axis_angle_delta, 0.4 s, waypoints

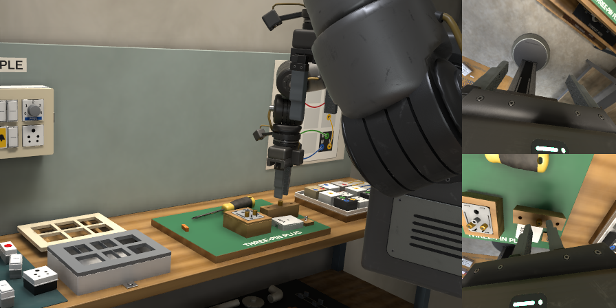R 572 -451 950, 0 0 -100, 11 -99 0, 27. L 313 -48 1227, 0 0 -100, 0 -100 0, 110. Camera -69 762 1344, 54 -81 -22, -82 -56 7

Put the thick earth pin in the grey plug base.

right position: 0.0 -0.1 -2.0; rotation: -0.18 -0.19 0.97 0.3
left position: 0.0 0.0 0.0; rotation: 0.04 -0.15 0.99 0.1
